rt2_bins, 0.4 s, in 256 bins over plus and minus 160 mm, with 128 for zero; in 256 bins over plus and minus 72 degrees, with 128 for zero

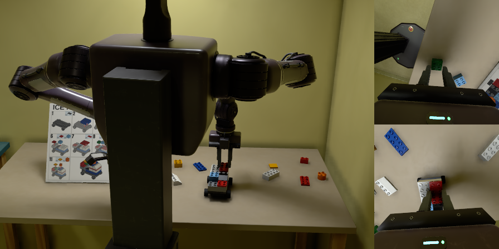R 468 -121 93, 0 -1 -100, 8 -100 1, 25. L 227 195 54, -1 0 -100, 89 46 0, 29. Base. Camera -1080 -334 852, 91 21 -36, 22 -97 0

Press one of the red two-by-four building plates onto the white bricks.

0 128 128 120 128 128 128 255 128 128 128 128 128 128 188 128 128 128
